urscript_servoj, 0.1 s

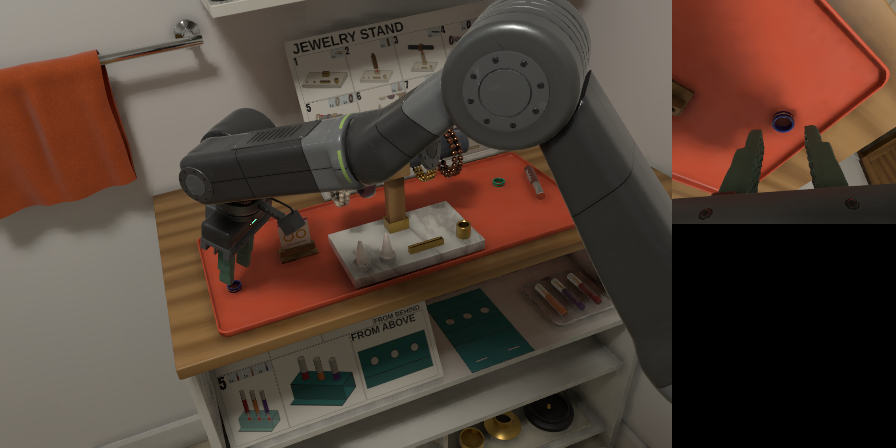R joints -73 45 59 -1 59 1, 317 626 51, 9 28 -96, -95 31 0, 34. Torso joints 253. Base. Camera -316 321 569, 81 18 -56, 15 -98 -11
servoj([-1.2807, 0.7866, 1.0331, -0.0107, 1.0227, 0.0247])
rq_move(176)
set_torso([0.253])
set_base([0.000, 0.000, 0.0000])

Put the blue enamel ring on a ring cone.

servoj([-1.2796, 0.8174, 1.0367, -0.0112, 0.9869, 0.0239])
rq_move(169)
